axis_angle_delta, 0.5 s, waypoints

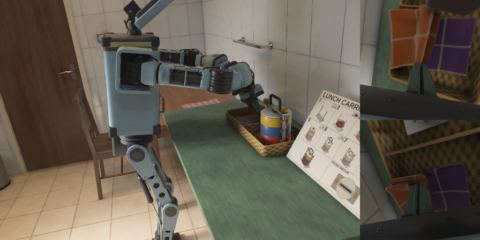R 569 -128 955, 34 -3 -94, -94 -1 -34, 2. L 568 -12 958, 35 -25 -90, -93 0 -36, 3. Base. Camera -7 -1455 1482, 12 93 -36, 98 -17 -11

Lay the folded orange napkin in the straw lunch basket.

right position: -4.7 -0.1 -3.3; rotation: 0.35 0.93 0.09 7.0; gripper: 0.5
left position: -4.7 -0.1 -3.4; rotation: 0.29 0.95 0.10 6.2; gripper: 0.6
